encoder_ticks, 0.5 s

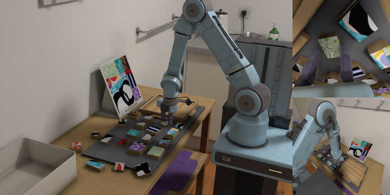R joints 102 35 5 135 -19 11 -54, 11 -353 39, 0 0 -100, 51 86 0, 40. Torso joints 544. Camera 1424 166 757, -85 -38 -37, -42 91 3
3211,2452,2107,3587,1831,2176,1433,40,544

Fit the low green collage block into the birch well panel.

3207,2460,2101,3589,1832,2164,1438,29,544
